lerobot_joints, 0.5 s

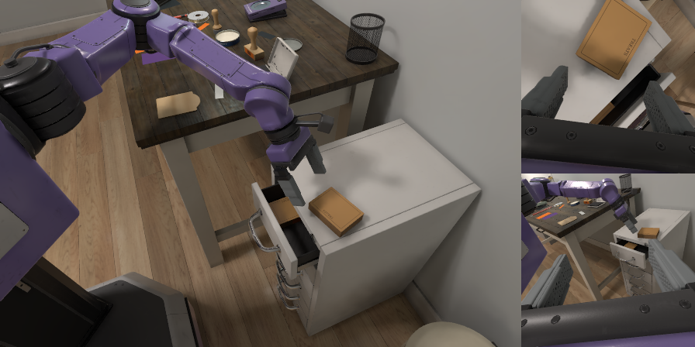R joints 148 69 23 134 30 -46 83, 360 -71 894, -4 99 -13, 100 3 -4, 94. L joints 96 104 70 121 63 60 -5, 443 438 682, 45 -11 -88, -15 -99 5, 94. Torso joints 532. Camera 543 18 1212, -30 59 -75, 92 39 -6
{"right_j1.pos": 148.2, "right_j2.pos": 68.7, "right_j3.pos": 23.3, "right_j4.pos": 134.1, "right_j5.pos": 30.5, "right_j6.pos": -46.3, "right_j7.pos": 82.8, "right_grip.pos": 100, "left_j1.pos": 96.3, "left_j2.pos": 104.1, "left_j3.pos": 70.3, "left_j4.pos": 121.0, "left_j5.pos": 62.9, "left_j6.pos": 60.1, "left_j7.pos": -5.3, "left_grip.pos": 100, "t1.pos": 532.2}

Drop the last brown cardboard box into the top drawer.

{"right_j1.pos": 148.2, "right_j2.pos": 68.7, "right_j3.pos": 23.3, "right_j4.pos": 134.1, "right_j5.pos": 30.5, "right_j6.pos": -46.4, "right_j7.pos": 82.8, "right_grip.pos": 100, "left_j1.pos": 98.3, "left_j2.pos": 99.8, "left_j3.pos": 68.4, "left_j4.pos": 111.0, "left_j5.pos": 81.3, "left_j6.pos": 54.9, "left_j7.pos": -37.0, "left_grip.pos": 100, "t1.pos": 532.2}
